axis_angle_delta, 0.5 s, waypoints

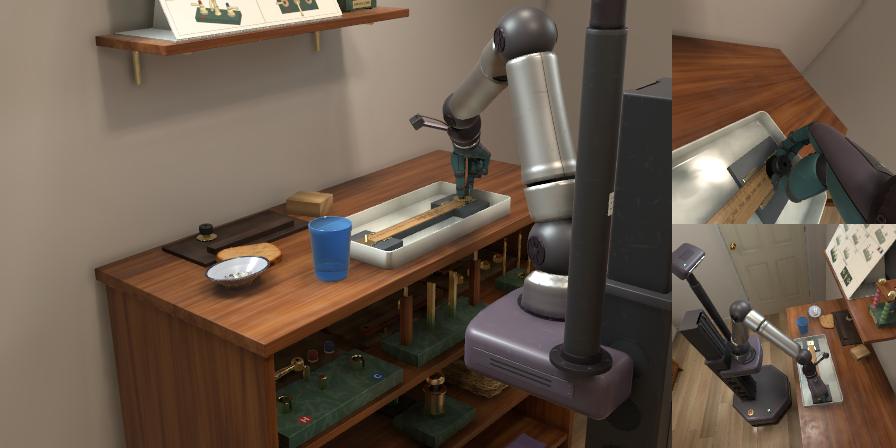R 490 -326 49, 1 1 -100, 38 -92 -1, 22, tips 15 29 124, 24 66 126, 6 66 125, -10 43 56, -22 42 51. Base. Camera -575 1205 642, 65 -68 -34, -73 -68 -3

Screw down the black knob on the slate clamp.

position: 0.2 -0.2 0.2; rotation: -0.01 0.01 -1.00 67.0; gripper: 0.7; thumb: 0.4 1.3 -0.4; index: -0.1 -1.1 -0.3; middle: 0.0 -0.5 -0.2; ring: 0.0 -0.1 0.1; little: 0.1 0.0 0.0
base: 0.0 0.0 0.0
